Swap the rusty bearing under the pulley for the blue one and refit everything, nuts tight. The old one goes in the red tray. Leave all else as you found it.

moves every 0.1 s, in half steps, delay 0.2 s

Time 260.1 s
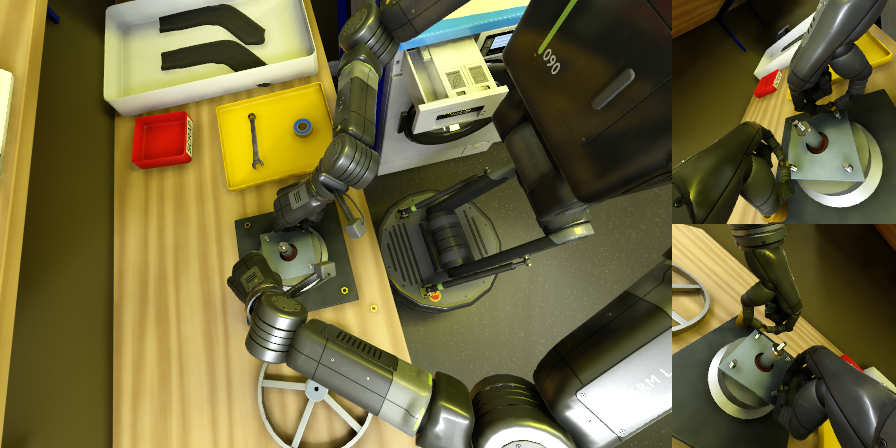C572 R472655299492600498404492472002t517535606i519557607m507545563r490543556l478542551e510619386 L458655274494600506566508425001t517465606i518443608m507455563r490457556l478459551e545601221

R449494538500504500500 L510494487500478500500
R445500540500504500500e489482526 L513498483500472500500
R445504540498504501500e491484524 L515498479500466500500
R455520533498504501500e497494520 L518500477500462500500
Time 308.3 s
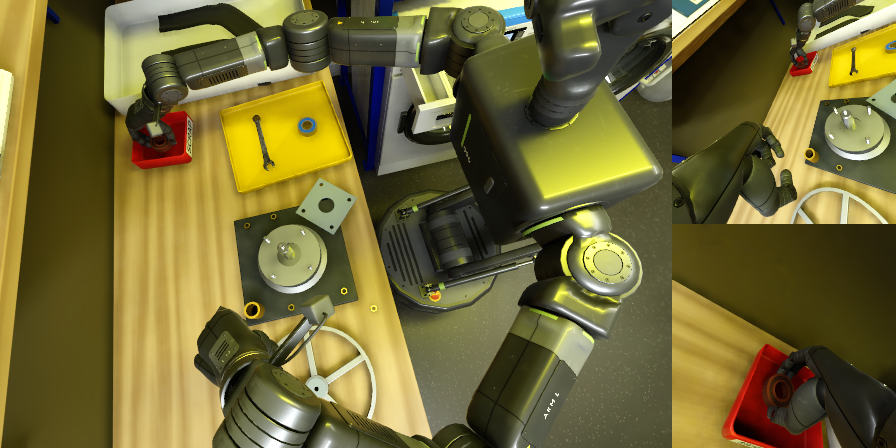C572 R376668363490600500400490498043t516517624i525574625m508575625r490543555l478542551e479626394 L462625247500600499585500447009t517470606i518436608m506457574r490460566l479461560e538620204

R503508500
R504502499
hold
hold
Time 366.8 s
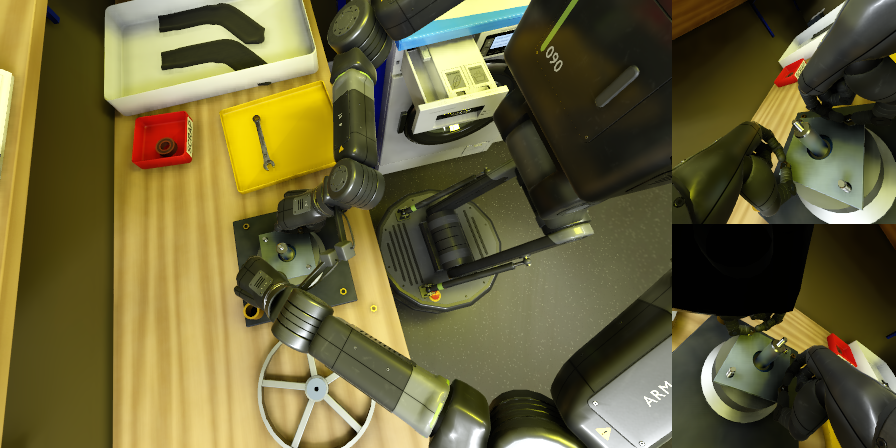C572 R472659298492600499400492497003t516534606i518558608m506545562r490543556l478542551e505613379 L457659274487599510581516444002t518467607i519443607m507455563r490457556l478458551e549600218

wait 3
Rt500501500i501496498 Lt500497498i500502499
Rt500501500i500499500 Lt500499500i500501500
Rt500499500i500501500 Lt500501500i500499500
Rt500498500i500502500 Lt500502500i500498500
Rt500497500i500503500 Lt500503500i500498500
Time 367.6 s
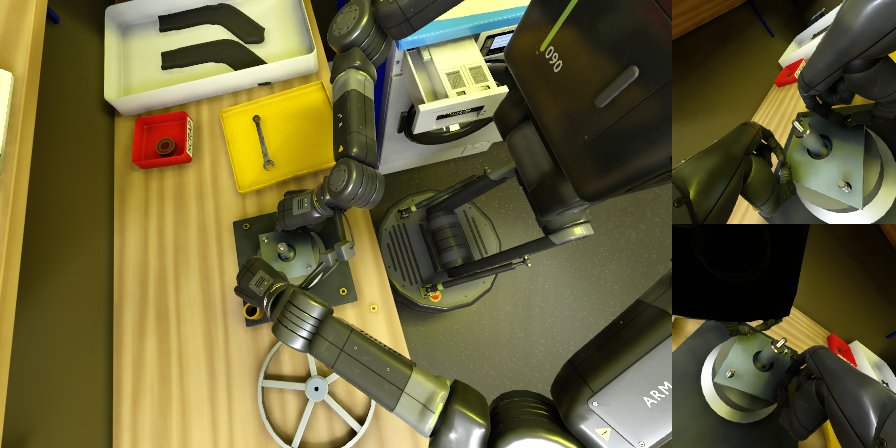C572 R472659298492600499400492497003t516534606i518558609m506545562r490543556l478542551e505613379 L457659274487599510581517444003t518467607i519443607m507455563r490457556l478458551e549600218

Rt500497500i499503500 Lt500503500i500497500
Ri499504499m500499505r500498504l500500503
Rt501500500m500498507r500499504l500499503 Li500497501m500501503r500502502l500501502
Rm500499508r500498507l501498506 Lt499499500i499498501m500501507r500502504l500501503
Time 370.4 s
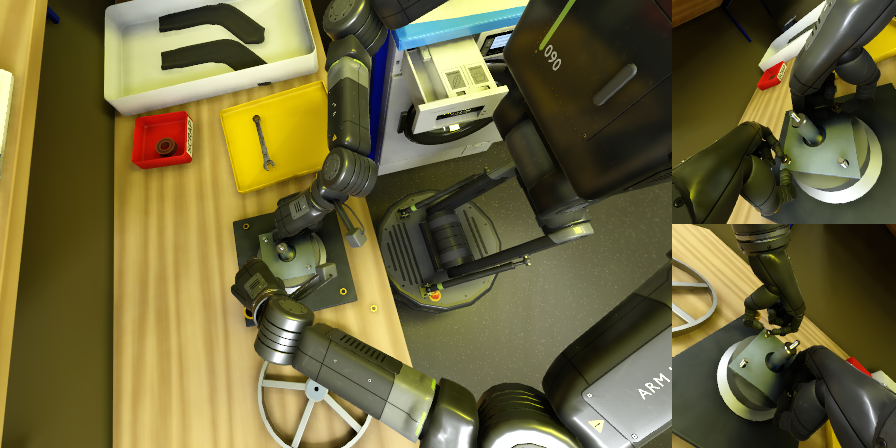C572 R472660296493600498405492470009t514529607i518564608m507543574r490540566l478539560e504610384 L458660272494600506571508430008t517469606i517435609m507457574r490460566l478461559e546598219

R456502525t499500500i500494498 L446496485
R467498472e489490466 L470494460t499499500
R492498436i500499500e494496438 L499494448500500503500
R522500449e501504457 L533498481t493495498
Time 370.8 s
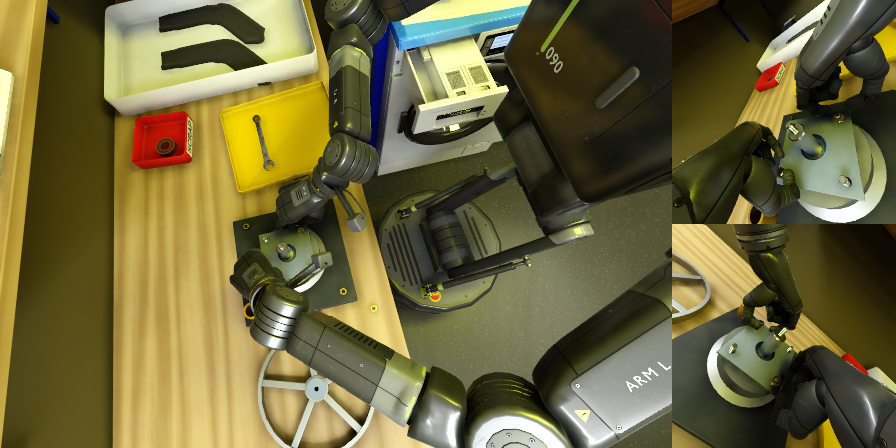C572 R471660303492600498405492470008t518531606i518564608m507543574r490540566l478539560e504610390 L456660276496600506571507430010t524472607i518437608m507457574r490460566l478461559e542599224

R543496481t504503499e507510490 L556502518t498499499
R533498531e507506532 L532500543t500500499
R512498563e504498559 L497502547t501501500
R476498552 L460498520
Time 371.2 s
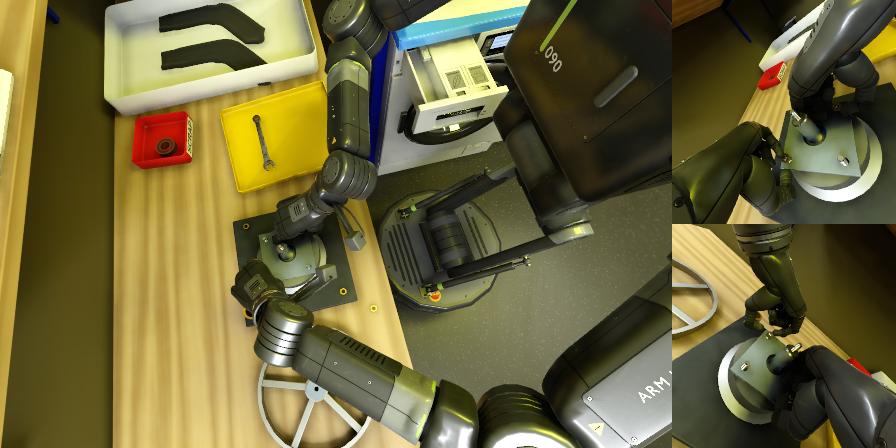C572 R472660295493600498405492470008t517530607i518563608m507543574r490540566l478539560e504610383 L458660271494600506571508430008t517469606i517435608m507457574r490460566l478461559e546598219

R451502531 L445496483
R467498475i500497499 L470496460
R494498438 L502496449t494496499
R524500448i500500499 L532498476t493494498
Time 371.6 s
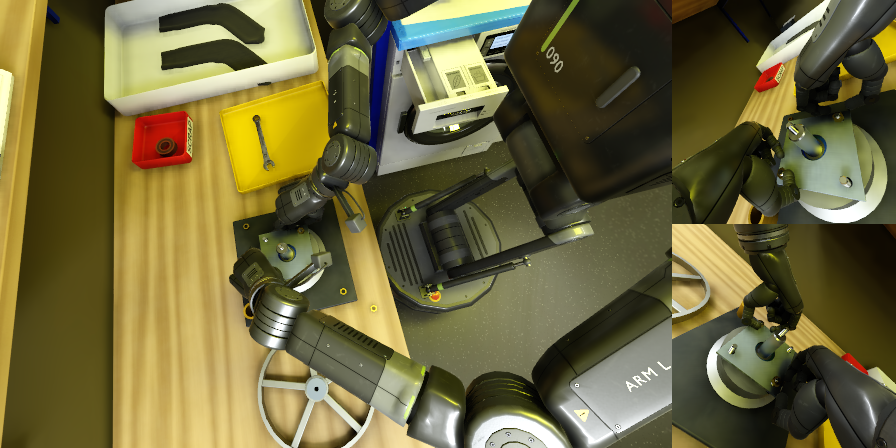C572 R471660303492600498405492470008t518531606i518564608m507543574r490540566l478539560e504609390 L455660276496600506571507430011t524473607i518437608m507457574r490460566l478461559e542599224

R548496477i500501500e504508489 L556502518t498498499e531494465
R536496518t509503499e502502526 L533498541e506494491
R511498559t502501499 L495500544e480498520
R497498557 L476496535
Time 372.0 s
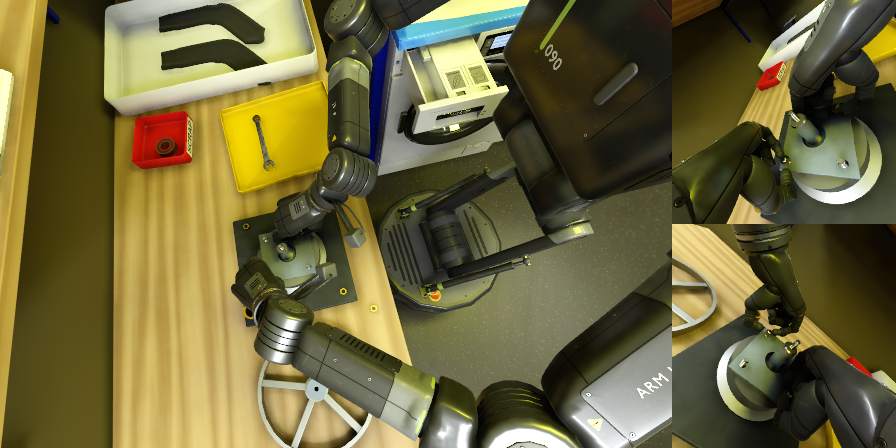C572 R473660295493600498405492470009t516530607i518563607m507543574r490540566l478539560e504610384 L459660273494600506571508430008t518469606i517434609m507457574r490460566l478461559e546598220

R497502540t499500500i500495498
Ri500497499
Ri500499500 L503496498
hold
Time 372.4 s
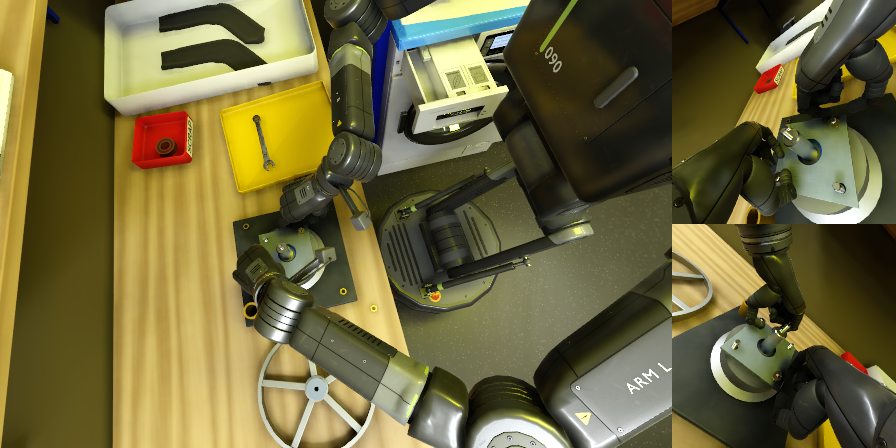C572 R474660303493600498405492470008t518531606i518565608m507543574r490540566l478539560e504610392 L457660279495600506571508430007t517469606i518437608m507457574r490460566l478461559e543598223

hold
hold
L500498500
hold
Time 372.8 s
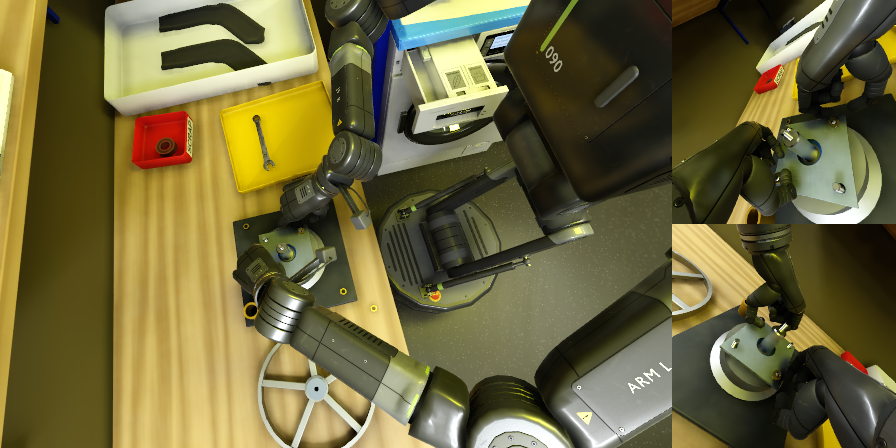C572 R474660304493600498405492470008t518531606i518563608m507543574r490540566l478539560e504610392 L458660279495600506571508430007t517469606i518437608m507457574r490460566l478461559e543598223

hold
R478498491 L477498479
R460498480 L460498460
R469498455 L476498448t498500501
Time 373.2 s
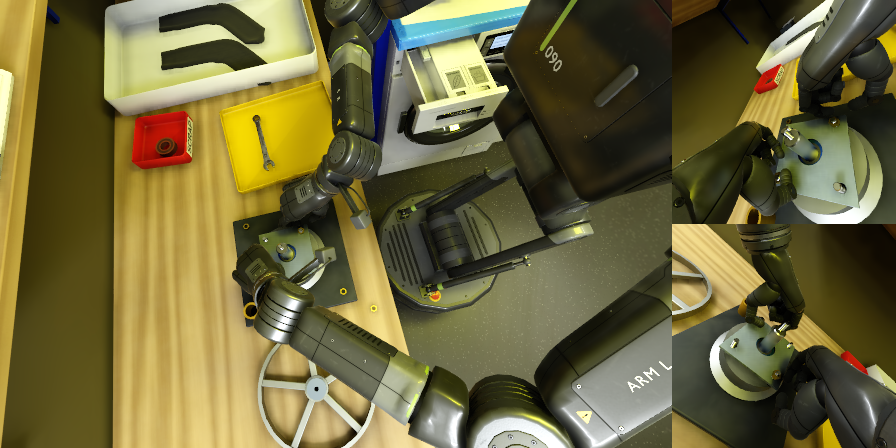C572 R474660304493600498405492470008t518531606i518563608m507543574r490540566l478539560e504610392 L457660279495600506571508430007t517469606i518437608m507457574r490460566l478461559e543598223

R498498440 L507500445t494499501
R528500454 L535506469t489499501
R542498486e504506499 L545504514t491499499
R527500537e501500542 L523502545t497500499
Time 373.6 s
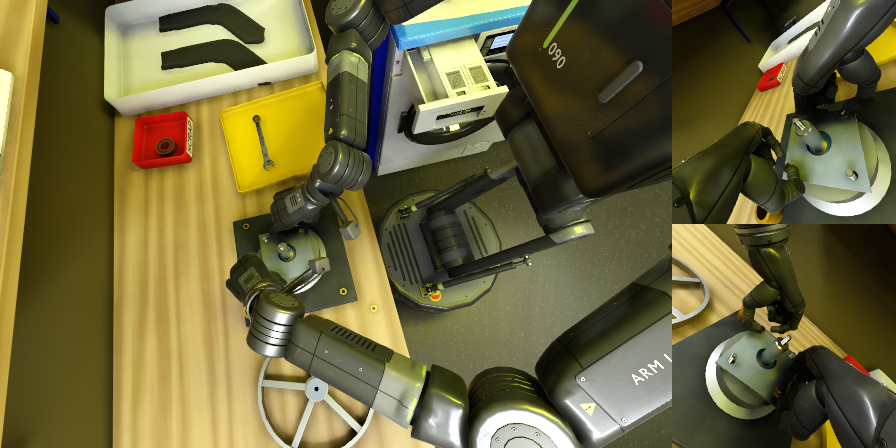C572 R470660299493600498405493470009t515530607i518563608m507543574r490540566l478539560e504610385 L455659274495600506571508430008t528470607i518437608m507457574r490460566l478461559e543598222

R505496564e501494562 L492502546i501505498
R474496549e497490540 L459496515t501500500
R460500510 L449494478t501500500i500501500
R470500460 L475496453
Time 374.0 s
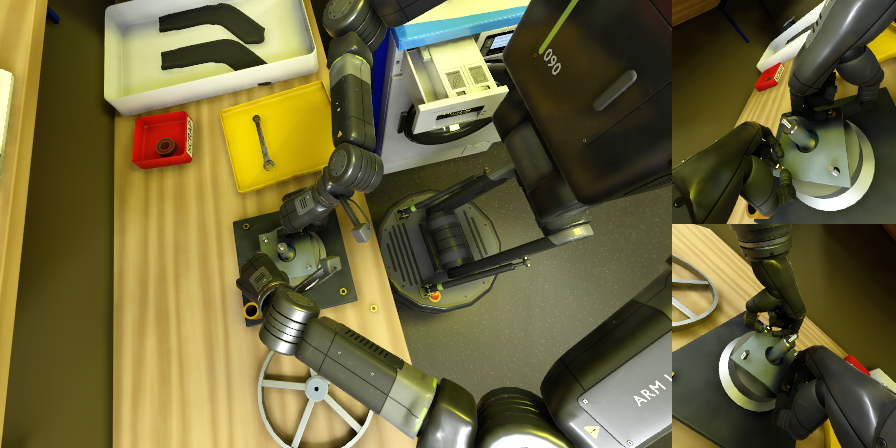C572 R474660300492600498405492470009t517531606i517567609m507543574r490540566l478539560e504610389 L458661276495600506571508430008t517469606i518436608m507457574r490460566l478461559e545599221

R500500436 L509498451t494495498
R529498456 L543502491t496497498e531494462
R545494487t507502499 L555500527t499499500e526492468
R529498536 L523498545
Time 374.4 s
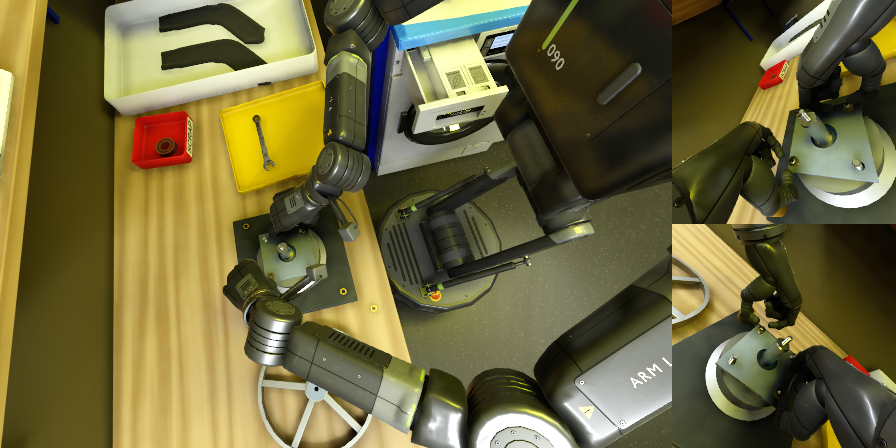C572 R470661299493600498405493470009t514530607i518564608m507543574r490540566l478539560e503609385 L454660272494600506571508430008t519470607i518437608m507457574r490460566l478461559e544599223

R505498564e500492560 L491500544i501504498
R471498549 L455496513t500501500
R451502521t499500500i500494497 L449496478
R471498464i500498499 L478496457
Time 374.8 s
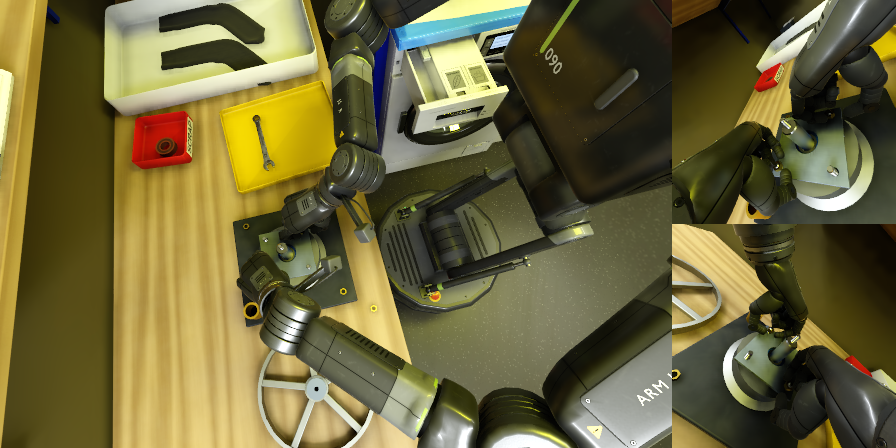C572 R475660298492600497405492469011t518531606i518569610m507543574r490540566l478539560e504610388 L459660276495600506571508430007t517469606i518437608m507457574r490460566l478461559e544598221

R501500437 L508498454t494496498
R531498455 L544502489t497497498
R551496485t509502499e506508498 L553498525t500499500
R535496524t511503499e504502532 L525498544
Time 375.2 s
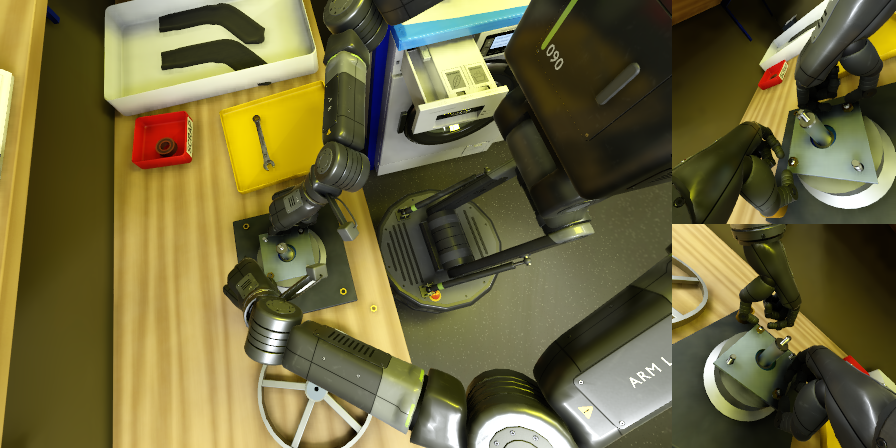C572 R469661298493600499405493471009t510529607i518563608m507543574r490540566l478539560e503609385 L455660271495600505571508430008t518470607i518437607m507457574r490460566l478461559e543598222

R504498559t503501499e501494559 L489502538
R470500547t499500500e497490540 L453496510i500501500
R452504523e493488508 L447496479
R472498469 L476494461
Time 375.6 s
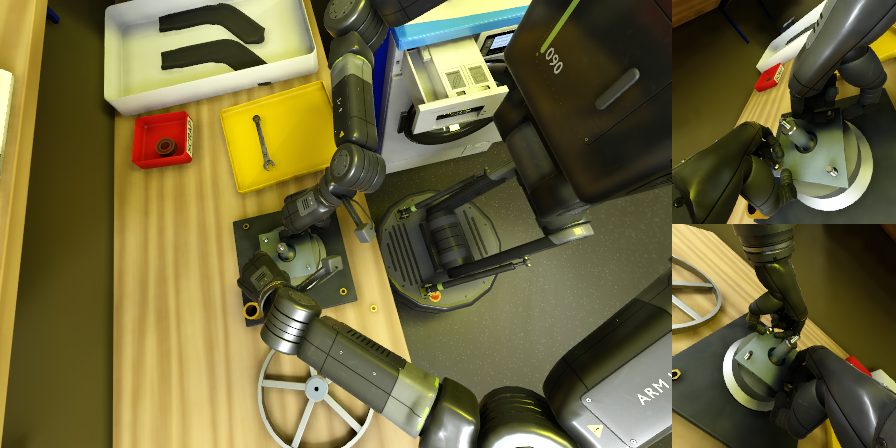C572 R475660298492600497405492469010t519531606i518568609m507543574r490540566l478539560e504610388 L459660276495600506571508430007t518469607i518437607m507457574r490460566l478461559e545598221

R499498438 L509498458t493496498
R531498455 L547502490
R550496483t508501499 L554500520t499500500e528494467
R546496518 L523498525t501500500e502494493
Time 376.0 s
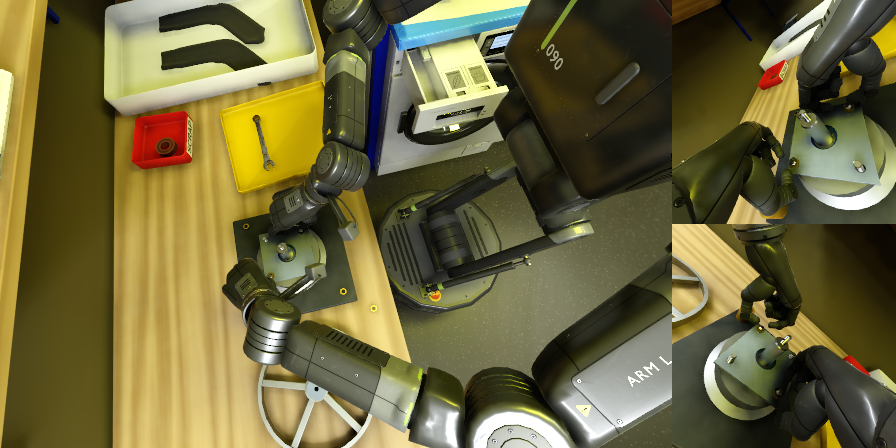C572 R469661299493600499405493471009t510530607i518563608m507543574r490540566l478539560e503609385 L454660271495600506571508430008t518470607i518437608m507457574r490460566l478461559e543598223

R509498553t506501499 L485498506t501500500
R487502532t501500500 L473496500
R483502497
R489498478i501497499e494494475
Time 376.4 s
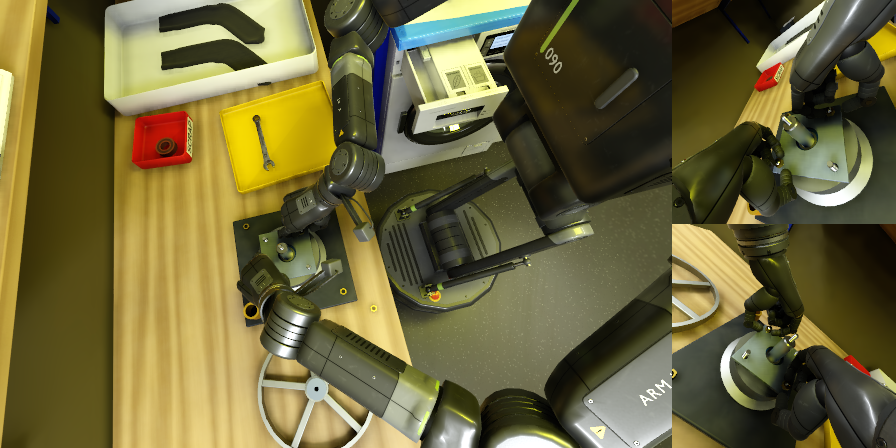C572 R475660298492600497405492470010t518531606i517568609m507543574r490540566l478539560e504610388 L460660274495600506571508430008t517469606i518436608m507457574r490460566l478461559e545598220

Ri500499500
R500498497
Rt499500500
hold
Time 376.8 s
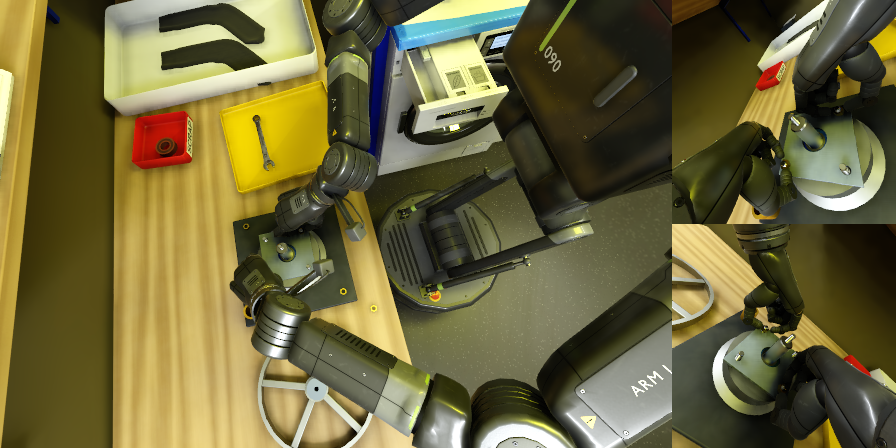C572 R472661299493600498405492470008t518531606i518563607m507543574r490540566l478539560e503610387 L457660274495600506571508430008t518469606i518437608m507457574r490460566l478461559e544598221

hold
hold
L500498503
hold
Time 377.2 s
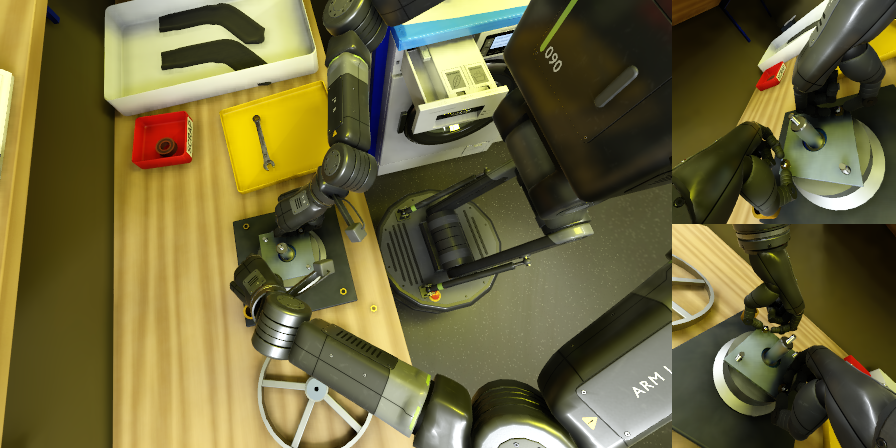C572 R472661298493600498405492470008t517531606i518563608m507543574r490540566l478539560e503610387 L457660274495600506571508430008t518469606i518437608m507457574r490460566l478461559e544598221

hold
hold
R488498514 L505496521
R476498518 L504496532
R483498490 L482496513
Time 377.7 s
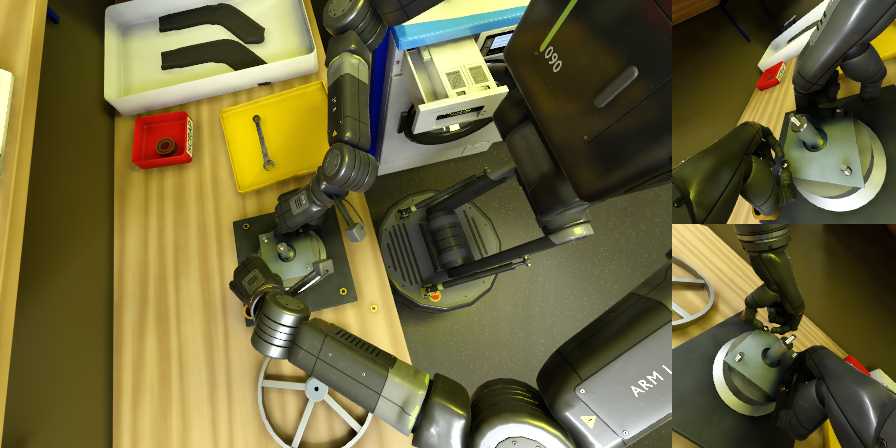C572 R472661298493600498405492470008t517531606i518563608m507543574r490540566l478539560e503610387 L456660274495600506571508430008t518469606i518437608m507457574r490460566l478461559e544598222

R502498456498500501500 L461498477
R531496457 L477498455
R546498481t508502499e505508494 L506498448t494496498
R526500528t505502499e502500536 L534500475t492494497
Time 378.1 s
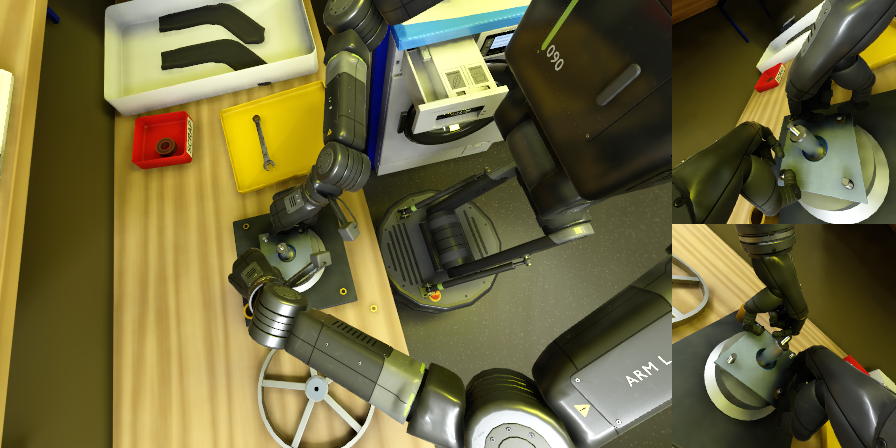C572 R470661299492600499405492471009t511529607i518563608m507543574r490540566l478539560e503609385 L455660277496600506571507429011t524473608i518437608m507457574r490460566l478461559e541598225

R498502558t501501500e500492557 L551502525t497498499
R470498547 L525496551
R460498520t499500500 L494498556
R476494468 L459498515i501504499
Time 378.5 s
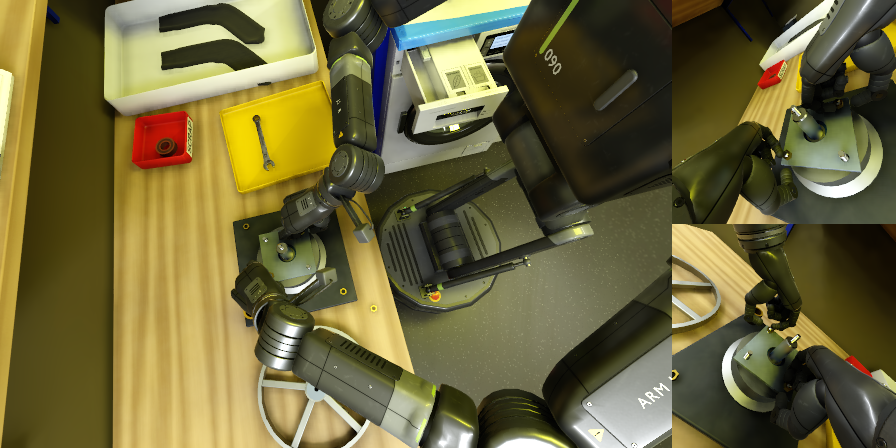C572 R475660297492600497405492469008t518531606i518565609m507543574r490540566l478539560e504610388 L457660270494600506571508430008t518469606i517435609m507457574r490460566l478461559e546598219

R502498439 L449498471i500501500
R530500453 L477500445e496494501
R546500481t507502500 L513506440
R529500526t507502499e503502535 L540506463t490504502
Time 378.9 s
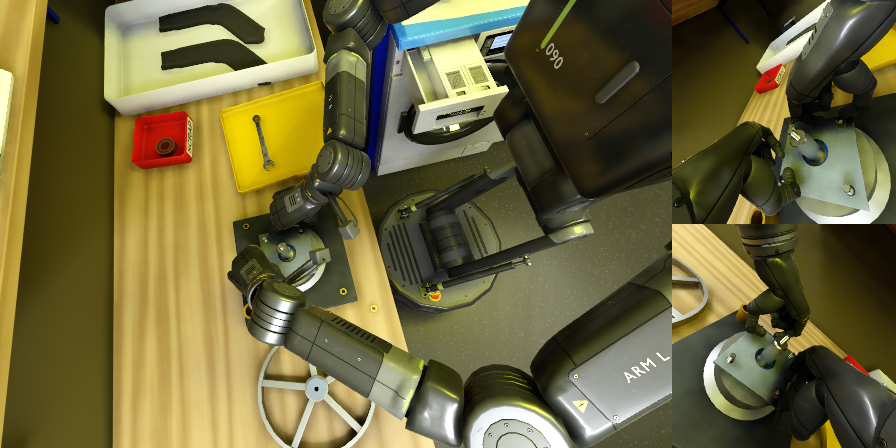C572 R469661300492600498405492470009t514530607i518563608m507543574r490540566l478539560e503609385 L455660278495600506571508430008t522470606i518437608m507457574r490460566l478461559e541598225

R500500554t502500500e500492560 L549508499t488509504
R467502547t499500500i500499499e494486542 L521502539t494505502
R447502529t499500500 L490506547t500501500
R456500498i499500500 L459504518t502499500i501506499
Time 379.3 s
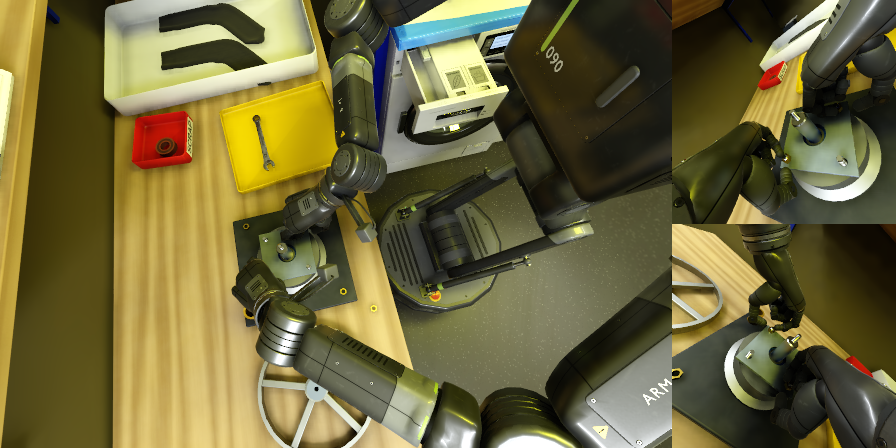C572 R476660297493600496406492468008t519531606i519565609m507543574r490540566l478539560e504610388 L459659272494600506571509431009t517469606i517432609m507457574r490460566l478461559e546597219

R497496452 L447494482i500502499
R531496455 L478496449t499497499i500500499
R547498480 L510498443t494494498i500499500
R528500524t504501498e503502535 L536500468t490493497
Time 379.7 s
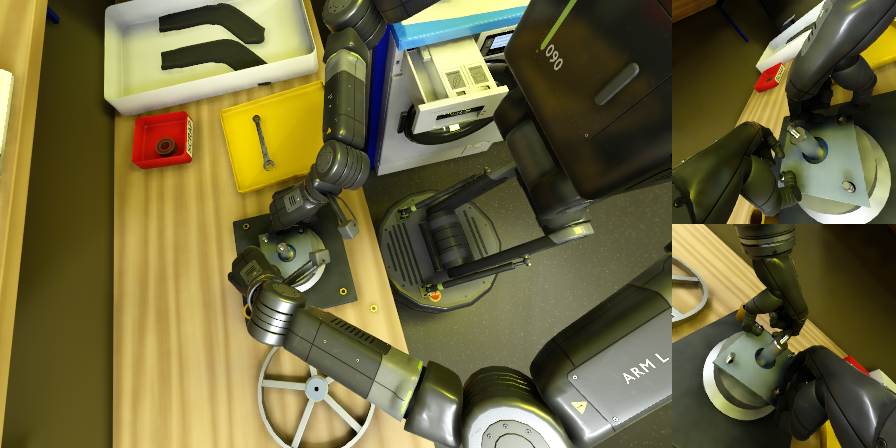C572 R469661300493600498405492470009t514529607i518563608m507543574r490540566l478539560e503609386 L455660278496600505571507430011t521474608i518438608m507457574r490460566l478461559e541598225

R499502556t501500499e500492557 L550502520t495496498
R469498545 L524498552t499500500
R451500528 L495500561
R474496475t499500501i499498500 L462498523i501506498
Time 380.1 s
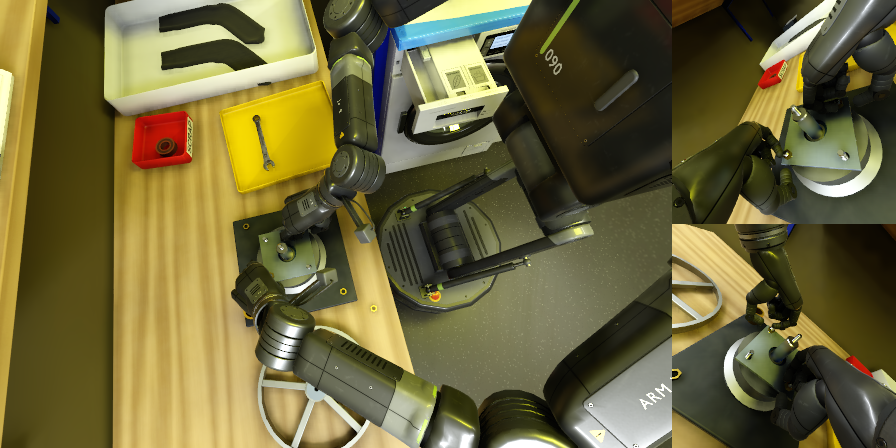C572 R475661297493600496405492468008t518531606i519565608m507543574r490540566l478539560e504610388 L458660270493600506572509431008t517468606i517433609m507457574r490460566l478461559e546598219

R502496442 L450496472i500502499
R531498452 L477500442i500501500e497494500
R549500479t507501500e504508495 L514504438i500499500
R536500518t510502499e504502532 L544506462t492505502
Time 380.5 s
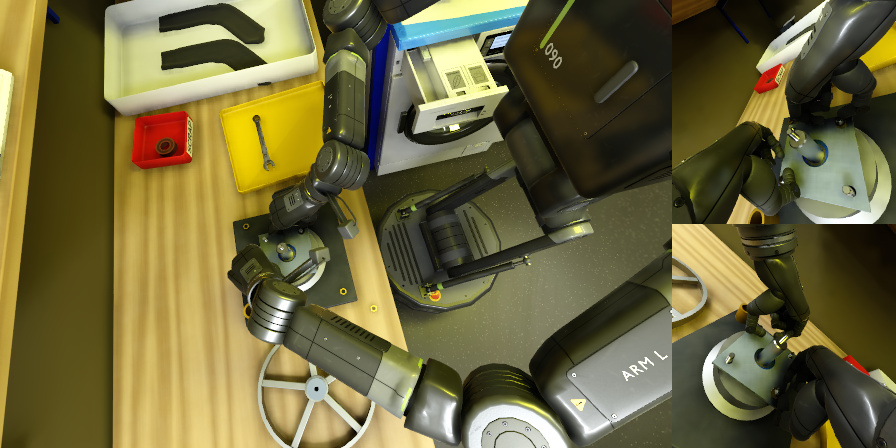C572 R469661300492600498405492470008t514530606i518563608m507543574r490540566l478539560e503609385 L455660279495600506571507430008t522470606i518437608m507457574r490460566l478461559e541599225

R502500553t502501499e501494559 L552508496t491512505
R472500546 L524502522t488516506
R460500513i501496498 L489504543t496505502
R471496467 L455498513t500499500i500503500
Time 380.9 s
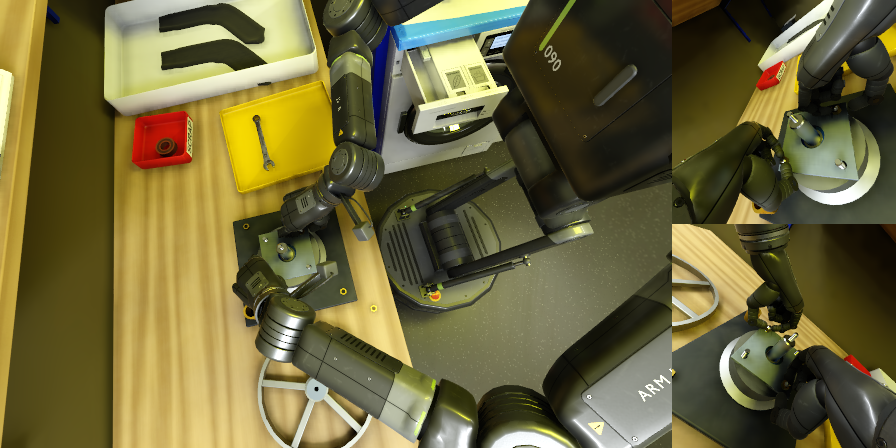C572 R475660298492600497405492470010t519531607i517567610m507543574r490540566l478539560e504610388 L458660273494600505571508430001t522463603i518436608m507457574r490460566l478461559e546597219

R500498443 L449496475t503497499i500501500
R531498455 L479498451t500496499
R547498480t509503499i500501500e505508494 L508498450t494494498
R527502530e502500536 L538502484t494493497
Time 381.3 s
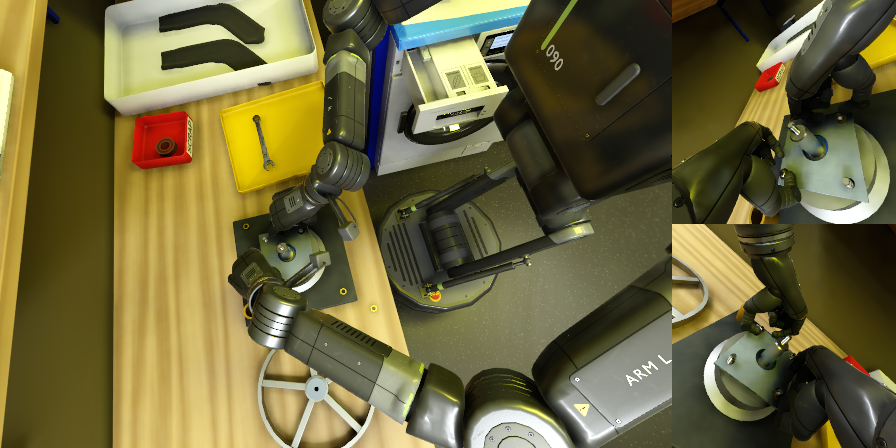C572 R470661299492600498405492470010t510529607i518563607m507543574r490540566l478539560e503609385 L455660276496600505571507430013t523474608i518437608m507457574r490460566l478461559e541598224

R500500560t501500500 L552500526t499498499
R472496546t499500500 L526496553t500501500
R451498528i499498500 L493498555i501505498
R458500497i498498500 L459498518i501505498
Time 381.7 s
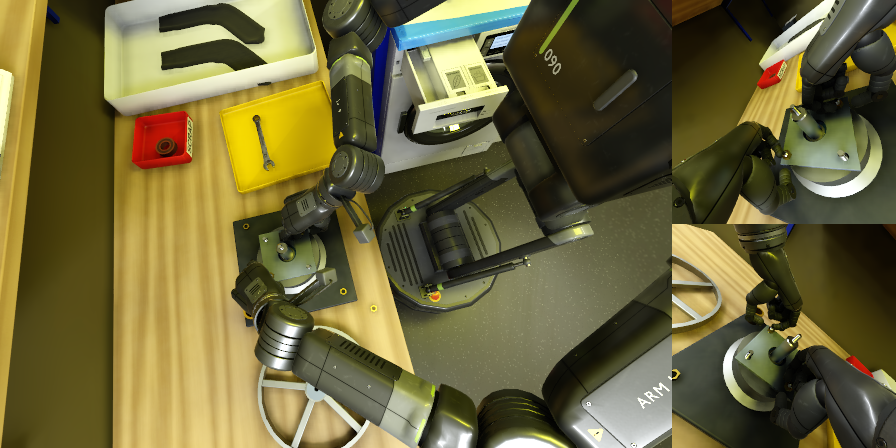C572 R475661297493600497405492469008t519531606i519565608m507543574r490540566l478539560e503610388 L457661270494600506571508430007t517468606i517435609m507457574r490460566l478461559e546598219

R492498459 L446496480i500501500
R525498457e501504454 L475498449t499498500e499494498
R539498486 L510502440
R526502528 L538506464
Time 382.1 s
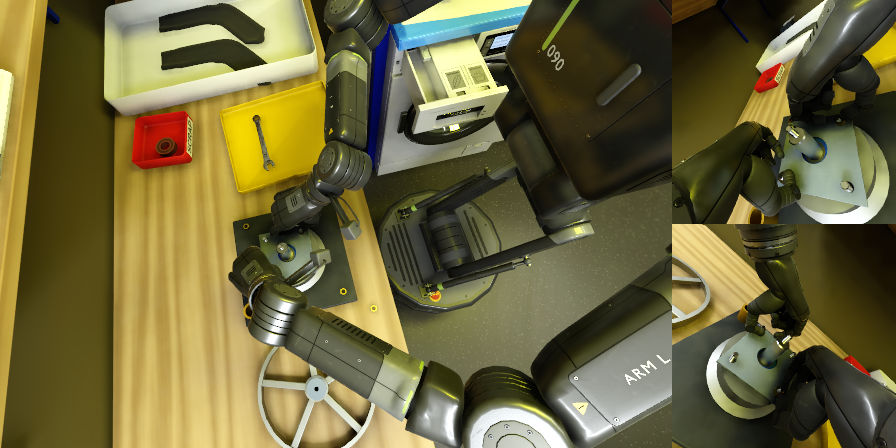C572 R471661298493600498405492470010t516529608i518563608m507543574r490540566l478539560e503609385 L455660278495600506570507429010t524472606i518437607m507457574r490460566l478461559e541599225

R500502554 L546504498t489506502
R467502547 L521500535t491504501
R449504528i499497498 L491502544t498501500
R458502497i498498499e491490472 L459500518i501505498
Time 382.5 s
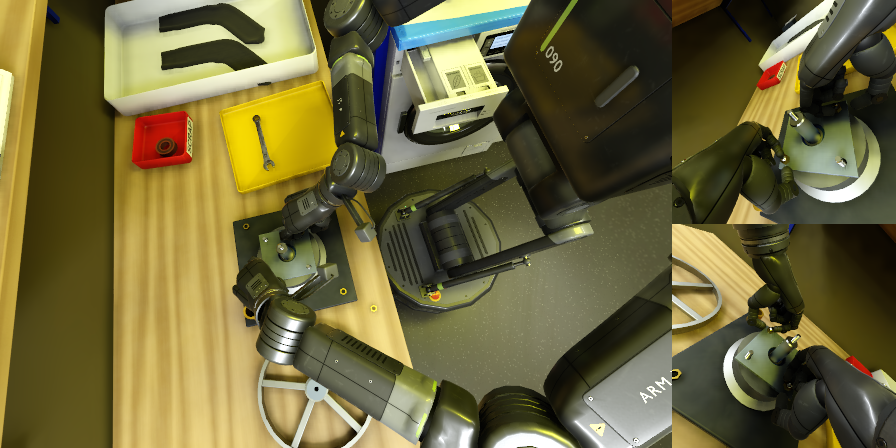C572 R476660297492600496405492469009t517531606i518566609m507543574r490540566l478539560e504610388 L458660272494600506571508430007t520467606i517435609m507457574r490460566l478461559e546597219

R500498453e494498442 L449496481t502500500i501502499
R527498455i500500501 L476496448i500501500
R543498478t506503498i500501500 L509498441t494496499i500499501
R526502528 L535502467t490495498
